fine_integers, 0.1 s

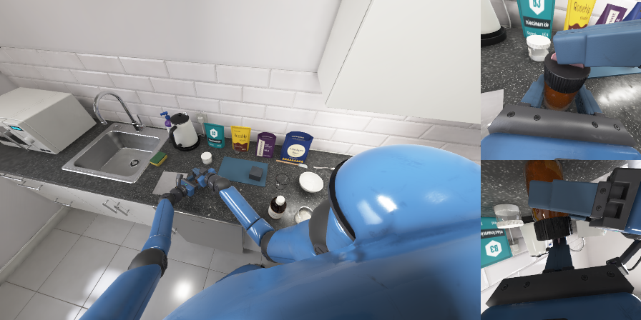R 663 -72 123, 88 34 -33, -36 93 0, 0. L 660 -78 47, 46 -82 -35, -87 -49 0, 57. Base. Head -29 50. Camera 96 -37 826, 57 -31 -77, -48 -88 0
66266,-7159,12283,-3505,18836,2457,33,66045,-7805,4746,18911,-11042,13185,5727,0,0,0,-4998,8724

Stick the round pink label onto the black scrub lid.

66205,-7111,11563,-3541,18964,2429,0,66074,-7805,4710,18893,-10997,13179,4894,-6,-5,1,-4990,8722
